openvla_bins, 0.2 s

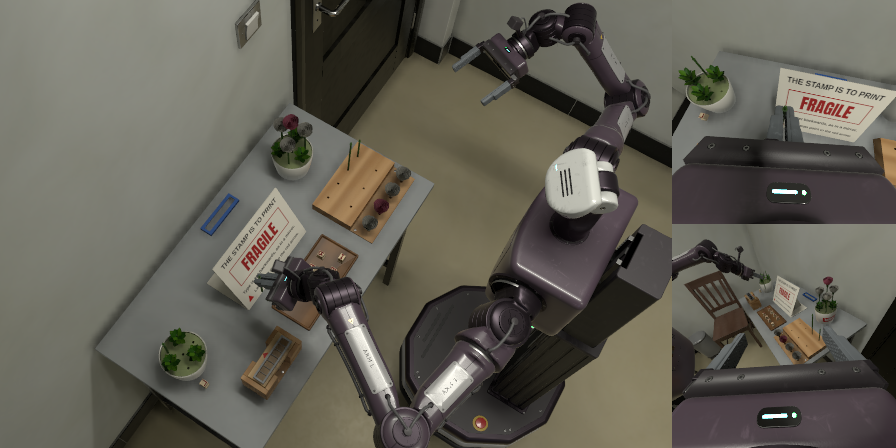R 318 -331 1726, -80 59 12, -48 -75 46, 110. L -169 127 1667, -71 -3 70, 42 -82 39, 3. Base. Camera 2565, 3 -41 -91

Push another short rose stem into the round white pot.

128 128 128 128 128 128 255 110 160 118 128 125 123 0 128 128 128
